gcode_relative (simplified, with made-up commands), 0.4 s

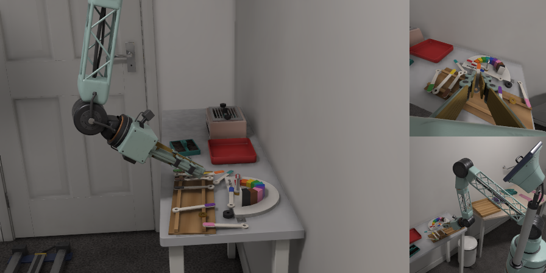R 778 239 89, 80 18 -57, 23 -97 1, 10. Base. Camera 723 -995 649, 6 93 -35, 100 -8 -2

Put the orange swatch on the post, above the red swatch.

G91 G1 X44.8 Y2.6 Z18.1 A0.7 B-1.9 C16.4 S7.7
